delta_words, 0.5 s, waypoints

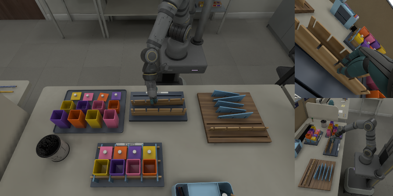R 25 631 401, 5 100 -1, -2 -1 -100, 0, tips 13 34 104, 21 45 106, 6 45 105. Base. Camera 694, -1 83 55, 100 1 0

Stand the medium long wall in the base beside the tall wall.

R right 2 down 11 away 3 tipnear 3 tipleft 3t508542468i492475486m498481487 B501501500
